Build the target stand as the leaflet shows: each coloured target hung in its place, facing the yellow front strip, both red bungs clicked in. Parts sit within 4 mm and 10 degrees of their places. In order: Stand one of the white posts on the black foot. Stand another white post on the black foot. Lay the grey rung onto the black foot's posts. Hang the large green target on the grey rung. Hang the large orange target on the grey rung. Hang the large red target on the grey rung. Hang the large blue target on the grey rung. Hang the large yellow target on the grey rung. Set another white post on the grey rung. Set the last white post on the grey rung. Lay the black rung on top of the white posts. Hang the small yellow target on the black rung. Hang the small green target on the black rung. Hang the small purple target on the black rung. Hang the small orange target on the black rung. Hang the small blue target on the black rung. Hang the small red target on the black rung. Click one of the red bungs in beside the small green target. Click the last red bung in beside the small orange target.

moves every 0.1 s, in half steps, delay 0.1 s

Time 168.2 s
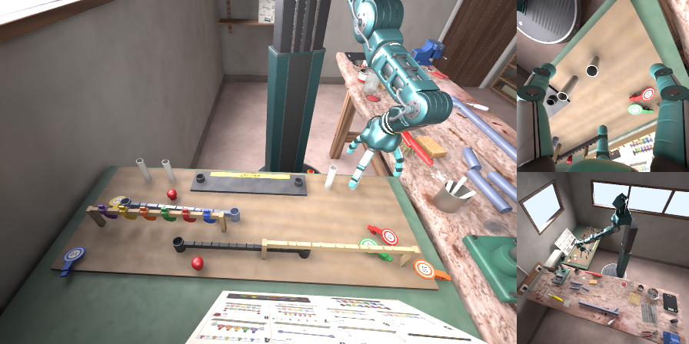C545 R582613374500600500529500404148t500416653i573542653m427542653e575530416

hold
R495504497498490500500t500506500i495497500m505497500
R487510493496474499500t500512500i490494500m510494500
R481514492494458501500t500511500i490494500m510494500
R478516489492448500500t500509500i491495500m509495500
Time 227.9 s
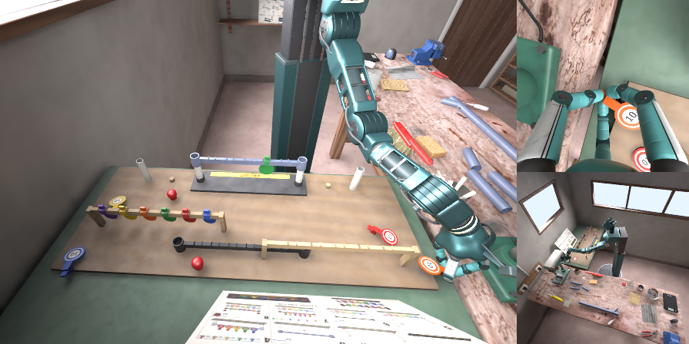C545 R622638309521594475408528528010t500492647i513507651m486508651e581592393

R500478500
hold
hold
Rm514492492 B499500500
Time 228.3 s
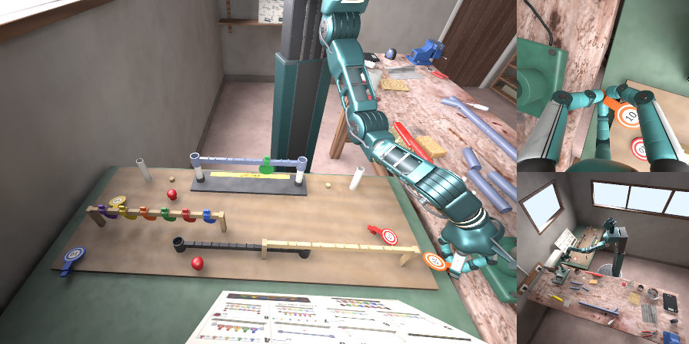C545 R622633309521595475408528528010t500492647i513507651m486508651e581591392

B492500500
B479500500
B465500500
B453500500
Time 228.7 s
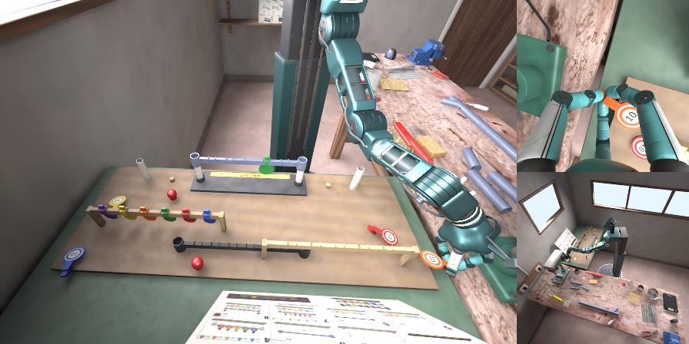C545 R622634312521595476408527528010t500492647i513507651m486508651e580591396

B445500500
B441500500
B442500500
B447500500
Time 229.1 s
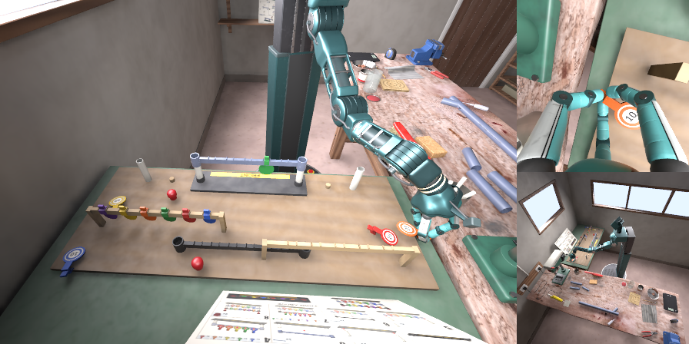C545 R615633334521595475408528528010t500492647i513507651m486508651e573591418

B456500500
B468500500
B483500500
hold
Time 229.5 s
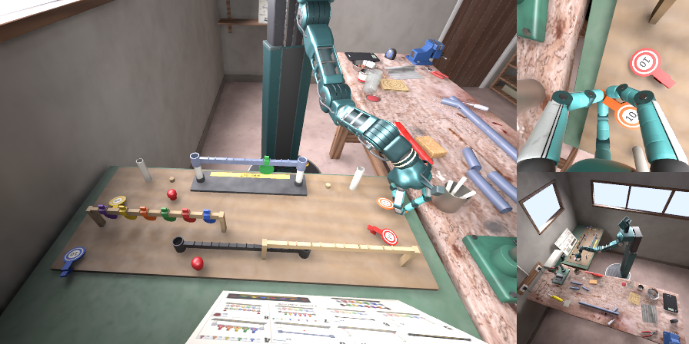C545 R609632354521594475408528528010t500492647i513507651m486508651e568591437

hold
hold
hold
hold
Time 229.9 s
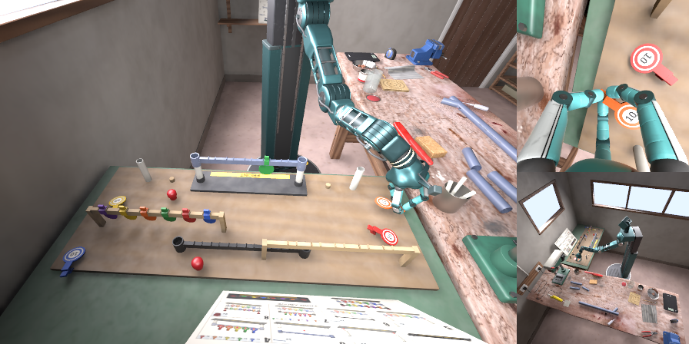C545 R609634354521595475408528528010t500492647i513507651m486508651e568591438

Rt500502499
hold
hold
Rt500501499
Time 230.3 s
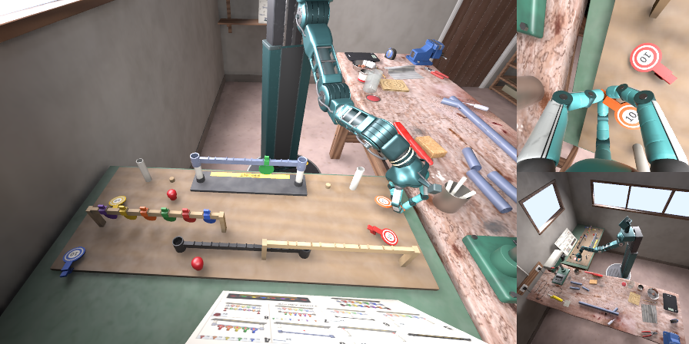C545 R609633354521595475408528528010t500492647i513507651m486508651e567591438

hold
R482504506499492496500
R450516513499480487500m514493492
R426524518499472479500i486493492m514493492
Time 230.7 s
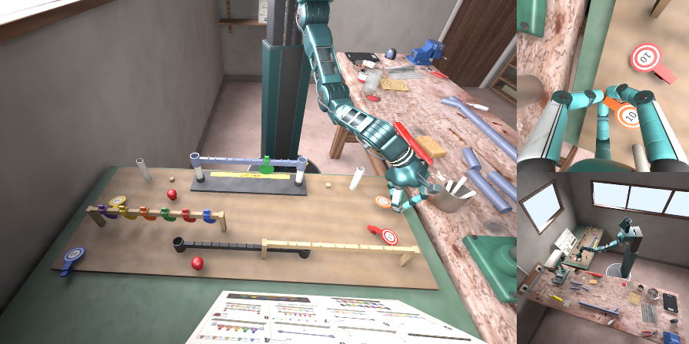C545 R608633354523594475408529526010t500492647i513507651m486508651e566591438

R417522520497470477500m514493492
R430518521496476481500m514493492
R449512517497482485500m514493492
R469508511498488491500i486493492m514493492
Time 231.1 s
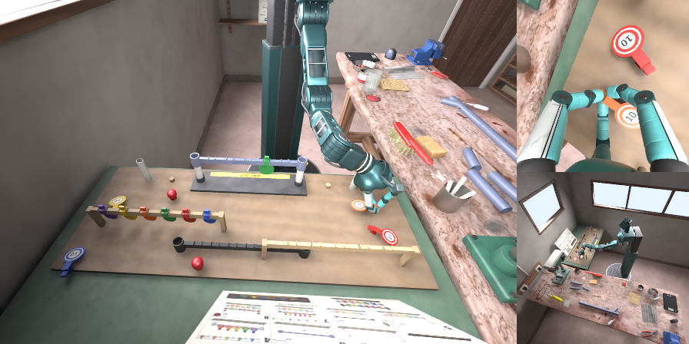C545 R592638359541589479410543507010t500492647i513507651m486508651e553594438

R480504506497492495500i486493492m514493492
R489504504498496498500i486493492m514493492
R494502501500498498500i486493492m514493492
Ri486493492m514493492
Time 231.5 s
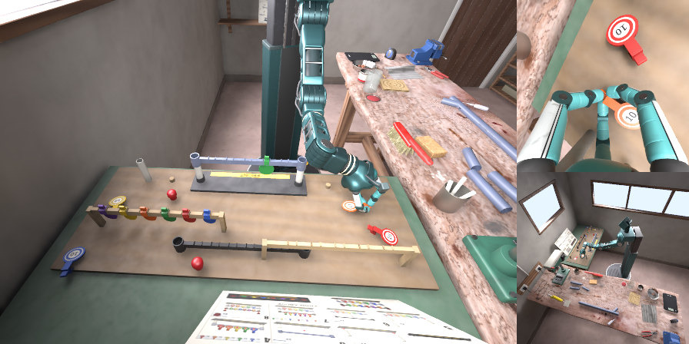C545 R587639360547586480412548500010t500492647i513507651m486508651e549593437

R498500500i486493492m514493492
Ri486493492m514493492
Ri486493492m514493492
Ri486493492m514493492
Rt500501500i493496497m507496497
R502502500t500499500i499500500m501500500
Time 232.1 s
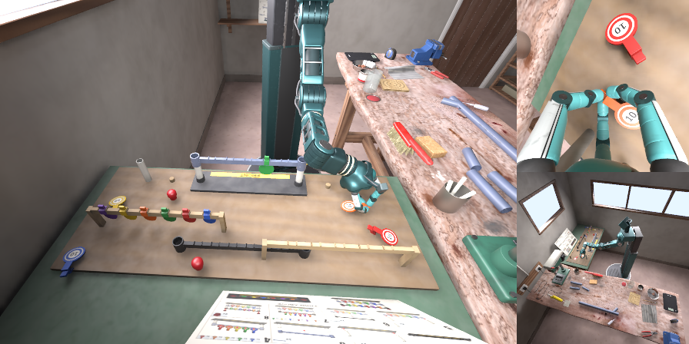C545 R587639360547586481412548500010t500492647i513507651m486508651e548592437

Ri501500500m499500500
R500500502t500498500i501501499m499501499
R500488500t500497500i501501499m499501499
R500470500t500497501i502501500m498501500
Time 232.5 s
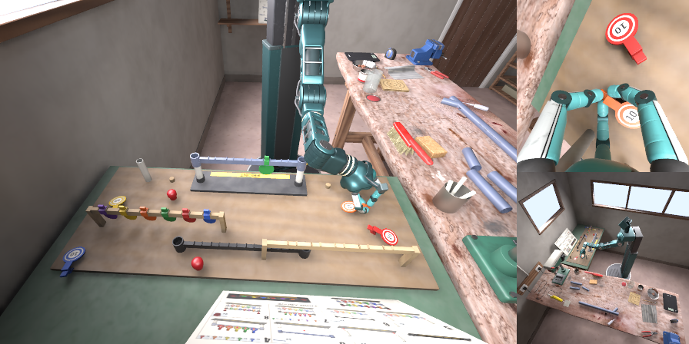C545 R587640361547586481412548500013t500491647i515509651m484509652e548592437

R500448498495494503500t500497500i503502500m497502500
R503430495487486505500i502501500m498501500
R507424489477476509500t500495502i502501501
R509432486470468516500t500492504i502501501m499501501
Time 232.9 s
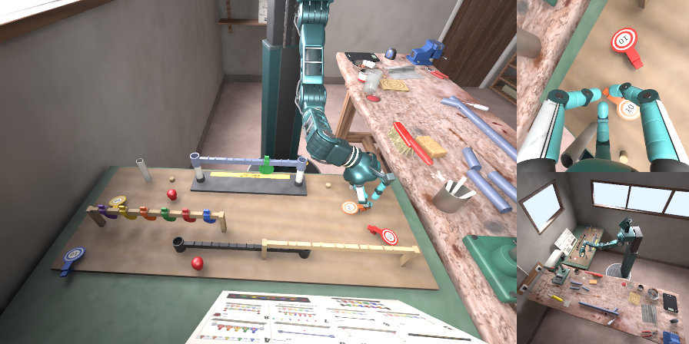C545 R587629360546586479411546493019t500488647i517510651m482511651e549591437

R510446482465462517500t500492504i502501501
R512462482463460516500t500494503i502501501
R512474482463460516500t500496501
R512482482463458516500m499500500
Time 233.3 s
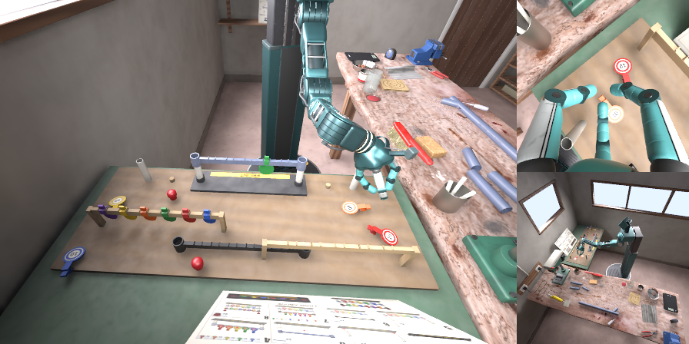C545 R589617356543585469413530460027t500479652i519511652m480511652e551583432

R512486482463458516500
R510492484463460518500
R507496485463460518500
R507502487465458519500
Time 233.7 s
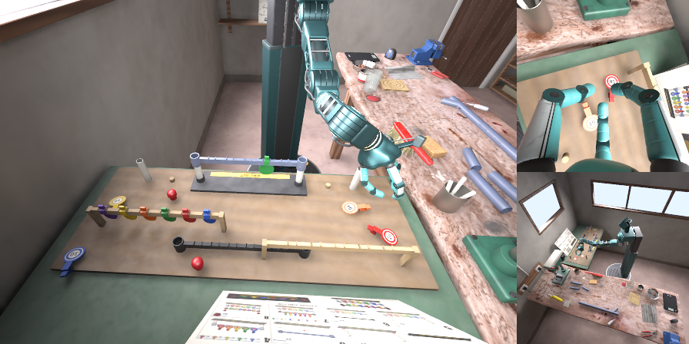C545 R591614352544580459429504430030t500477652i520511653m480512652e553576429

R507504489465458519500
R506506493466458521500
R503508495468458521500
R503508497470456522500
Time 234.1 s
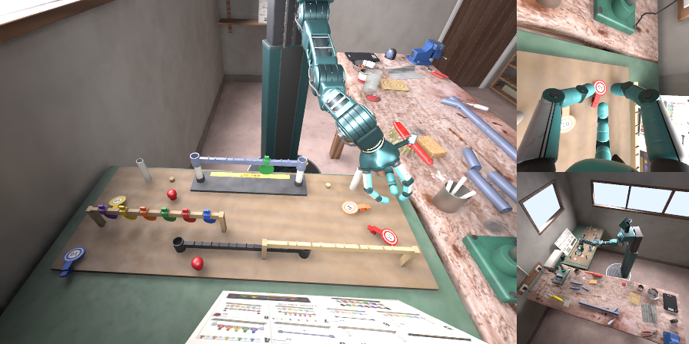C545 R593615350547575453456474414030t500477652i520511653m480512652e556571427

R502510498470454522500
R502512500472454522500
R499512504474454523500
R501512506476452523500
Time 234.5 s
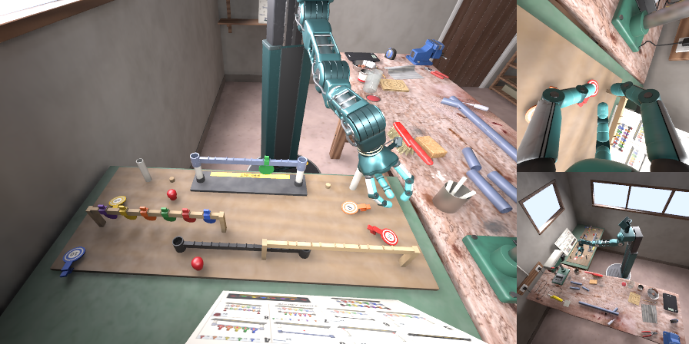C545 R593617349551572454492450414030t500477652i520511653m480512652e558568426

R500512508479452522500
R500512508479452522500
R500512510481450522500
R500512510482450523500
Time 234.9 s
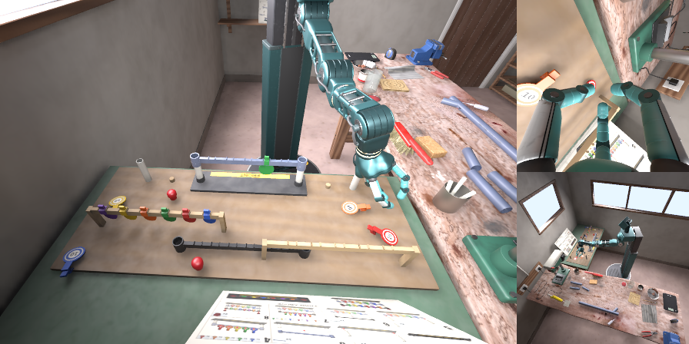C545 R593620351555574460531438428030t500477652i520511653m480512652e561568427

R500510510482450523500
R499510512484450523500
R498510510484450523500
R498508510484450523500
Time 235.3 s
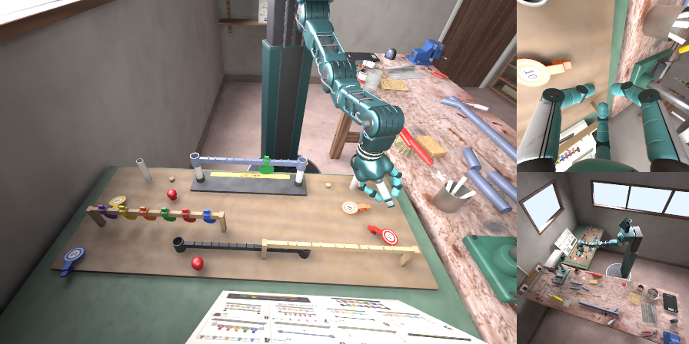C545 R593622354555579472564439454030t500477652i520511653m480512652e564569427

R498508510486448524500
R498506508488448524500
R498504508488450524500
R498504508488450524500t500500501
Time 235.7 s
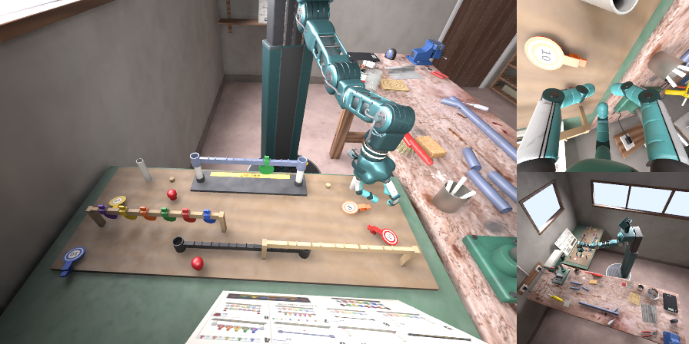C545 R592624356550585485585449490030t500477652i520511653m480512652e567570428

R496506507488448524500
R498506508490448524500
R499504506492450525500
R497504505492450525500
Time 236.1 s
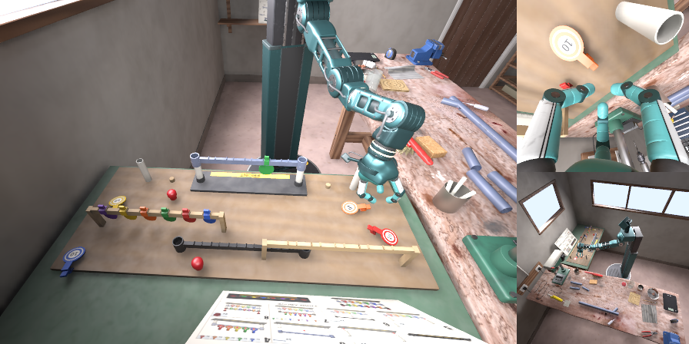C545 R591626358537593494589466529030t500477653i520511653m480512652e571574430

R497506505492448527500
R497506505492448527500
R499506504492452525500
R499504504493460521500
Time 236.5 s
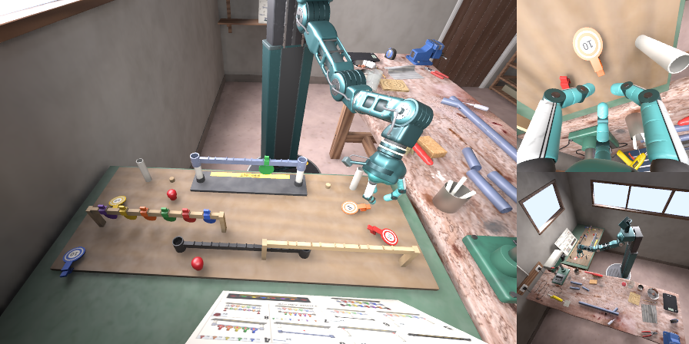C545 R590627359519598500576485563030t500477653i520511653m480512652e575579433

R501504504496468518500
R500504502497476512500
R500502500498484508500
R500502500499492504500
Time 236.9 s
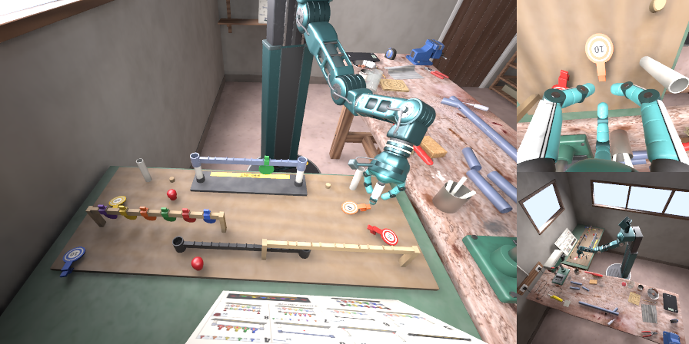C545 R590628360506600500559496581030t500477653i520511653m480512652e577583436

R500502502500496502500
R500500502500498502500
R502500500500498502500
hold
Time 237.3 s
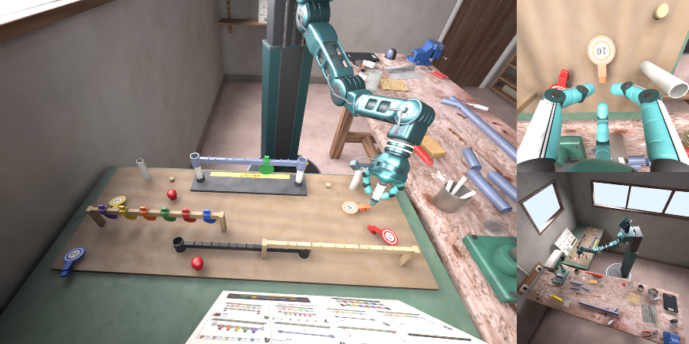C545 R589628360503600500555498583030t500477653i520511653m480512652e577584436

R500500500
hold
hold
R502522500500498500500
R506544499500496500500
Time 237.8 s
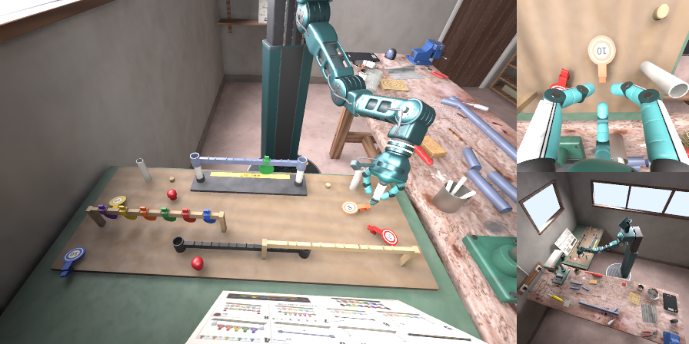C545 R589628360503600500555499584030t500477653i520511653m480512652e577584436

R506550499
R504542499500498500500
R502532500
R500520500
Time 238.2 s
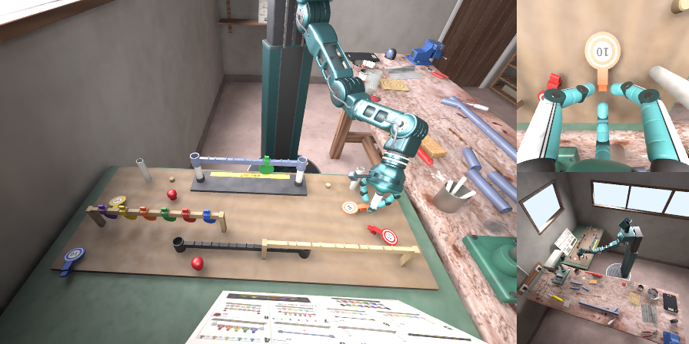C545 R590638360503600500553498585030t500477653i520511653m480512652e577586437

R500510500
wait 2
R500500500
Rt500504500i497498500m502499500
Rt500506500i495497500m504498500
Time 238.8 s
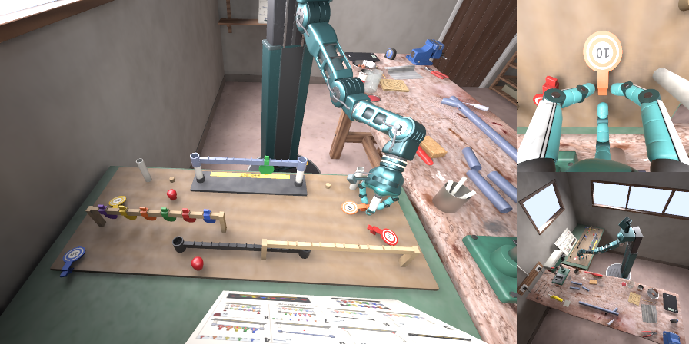C545 R591640360503600500553498585030t500477653i520511653m480512652e577586437

Rt500506500
Rt500505500i495497500m504498500
Rm504498500
Ri499499500m502499500
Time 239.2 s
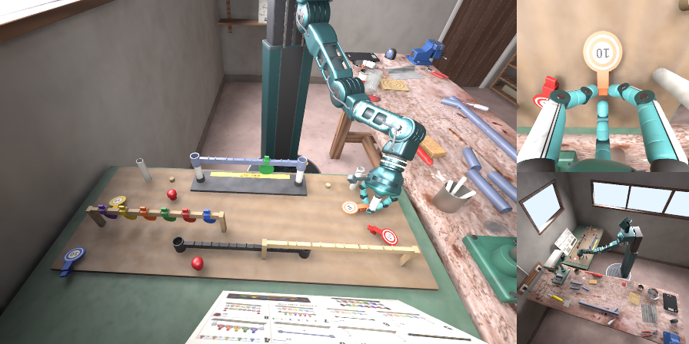C545 R591640360503600500553498585019t500483653i515509653m483510652e577586437

Rt500506497i493496496m505497497
Rt500510495i488493493m510494494
R500498500i488493493
R500488500
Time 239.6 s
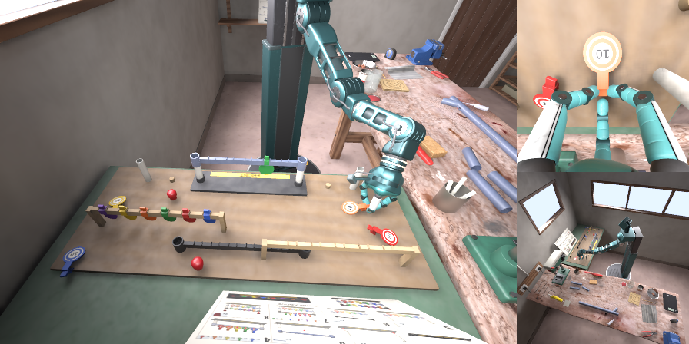C545 R591640360503600500553498585012t500485652i513508652m489506650e577586437

R500478500t500509495i488493493m503498498
R500470500
R500470500
R500480500
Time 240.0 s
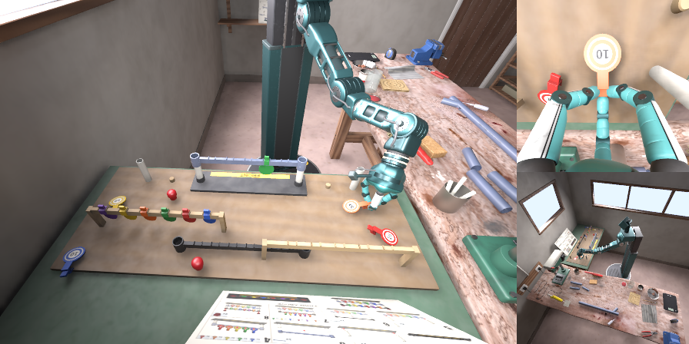C545 R591636360503600500553499585007t500486652i513508652m495503647e577586437

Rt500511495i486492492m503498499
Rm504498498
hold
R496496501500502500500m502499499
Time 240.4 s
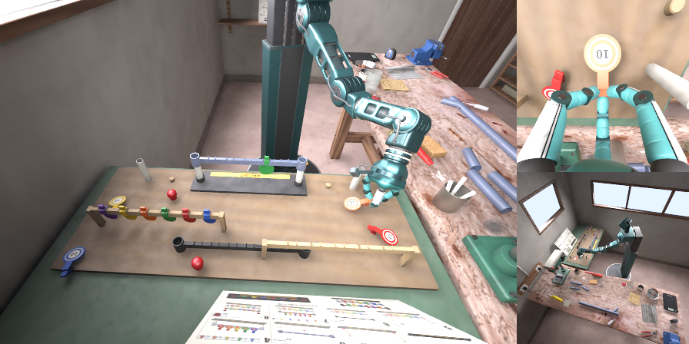C545 R590634360503600500553498585006t500486652i513507652m496502646e577585437

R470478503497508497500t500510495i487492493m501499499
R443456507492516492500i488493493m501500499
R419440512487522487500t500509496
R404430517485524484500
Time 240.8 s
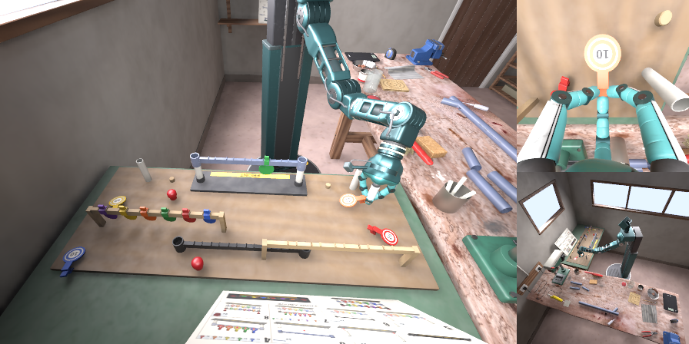C545 R585629360506600496558500581006t500486652i513508652m496502646e574589438

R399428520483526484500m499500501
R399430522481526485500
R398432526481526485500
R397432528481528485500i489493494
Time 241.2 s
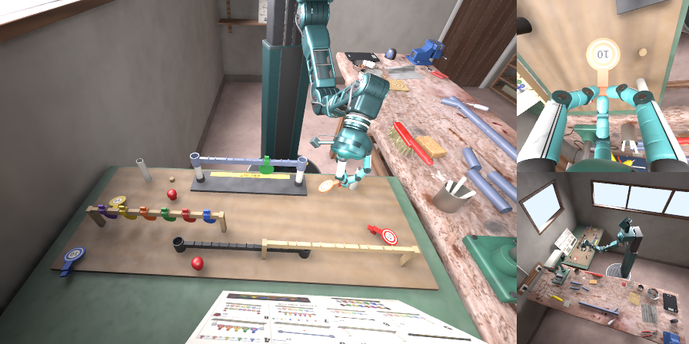C545 R564614364515597481573502569006t500486652i513507651m496502646e561597441

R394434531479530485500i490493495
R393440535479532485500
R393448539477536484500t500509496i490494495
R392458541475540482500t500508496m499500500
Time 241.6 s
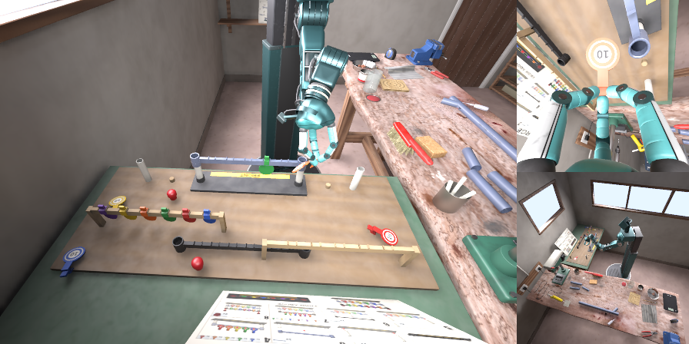C545 R541599370520590461586503550007t500486652i513508652m496503647e548600443

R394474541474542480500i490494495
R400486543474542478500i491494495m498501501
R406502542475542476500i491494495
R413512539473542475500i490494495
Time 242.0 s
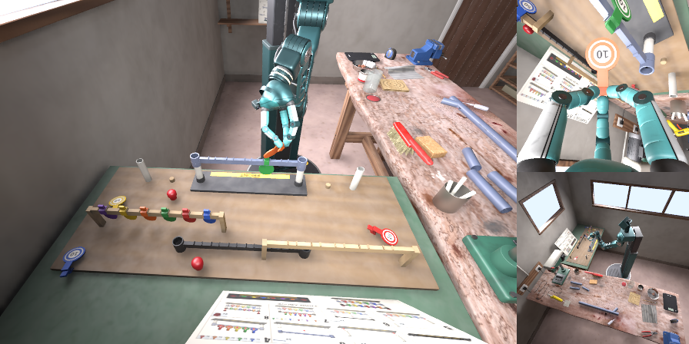C545 R518592379517577438598496521007t500486652i513508652m495503647e535605449

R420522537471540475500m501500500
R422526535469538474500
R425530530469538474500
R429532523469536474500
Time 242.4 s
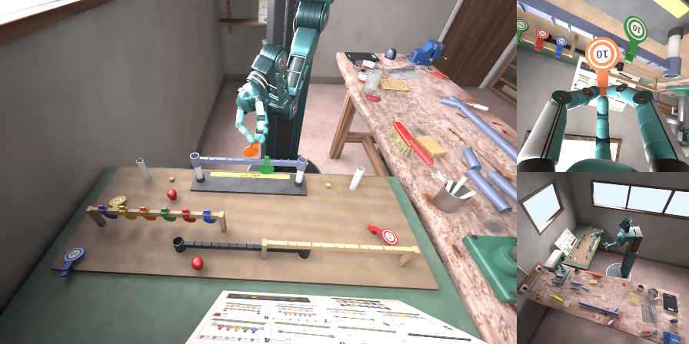C545 R499596386509559419597478494008t500486652i513508652m494503647e529614463

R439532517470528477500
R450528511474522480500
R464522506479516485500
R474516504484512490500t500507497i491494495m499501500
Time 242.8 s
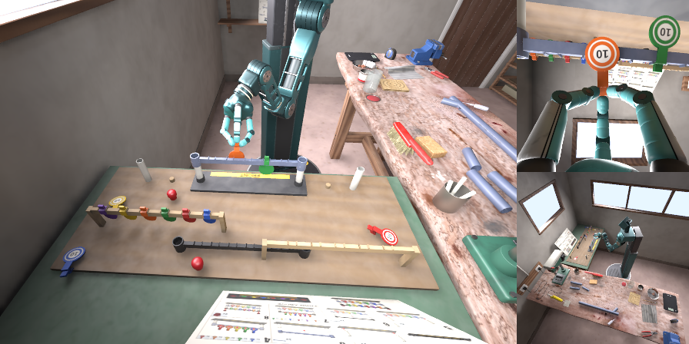C545 R486602390498539408589458481007t500486652i513508652m495503647e529621476

R483510502491508494500
R492506500495504497500
R494502499496502499500
hold
